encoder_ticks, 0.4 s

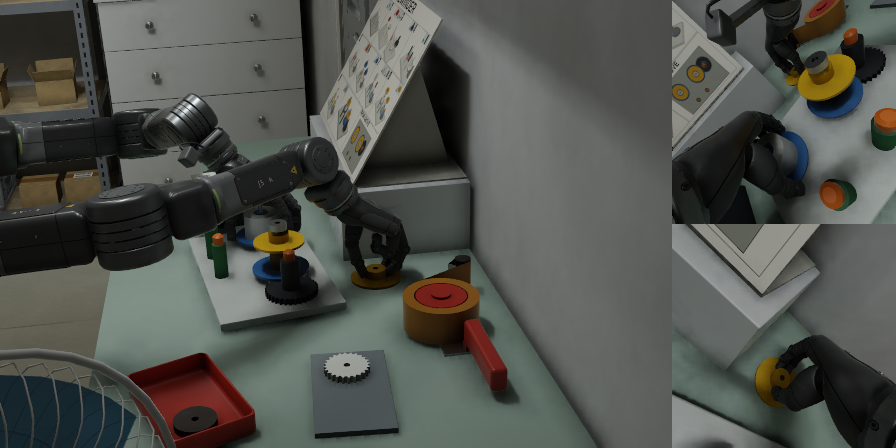R joints 111 23 -100 61 79 -58 37, 731 -142 879, 0 0 -100, 99 10 0, 23, tips 15 27 124, 24 65 126, 7 66 125, -10 43 56, -22 42 51. L joints 94 21 -69 99 54 -88 55, 568 7 896, 0 0 -100, -96 27 0, 85, tips 15 2 124, 21 -96 125, 4 -100 125, -12 -97 122, -27 -91 109. Torso joints 161. Base. Camera 442 -1449 1537, 16 90 -40, 98 -19 -4
3314,2309,908,2739,2951,1388,2474,23,15,27,124,24,65,126,7,66,125,-10,43,56,-22,42,51,3118,2286,1260,3170,2664,1043,2672,85,15,2,124,21,-96,125,4,-100,125,-12,-97,122,-27,-91,109,161,0,0,2048

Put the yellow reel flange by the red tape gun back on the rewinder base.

3354,2331,926,2784,2959,1341,2484,9,17,42,120,23,57,124,6,60,123,-10,43,56,-21,41,51,3174,2268,1300,3140,2712,996,2648,96,15,11,123,21,-106,125,4,-106,125,-12,-105,122,-27,-102,103,161,0,0,2048
